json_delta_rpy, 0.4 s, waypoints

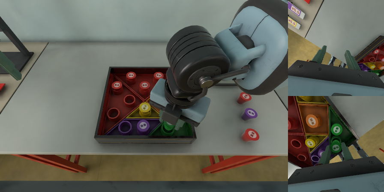R 368 -71 78, 0 1 -100, -50 -87 -1, 34. L 429 342 177, 0 -1 -100, 42 -91 1, 60. Base. Head 0 55. Camera 212 0 417, 58 0 -82, 0 -100 0

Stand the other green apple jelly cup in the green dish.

{"right": {"position": {"x": -0.8, "y": 0.7, "z": -19.8}, "grip": 0.30}, "head": {"pan": -0.1, "tilt": -0.1}}
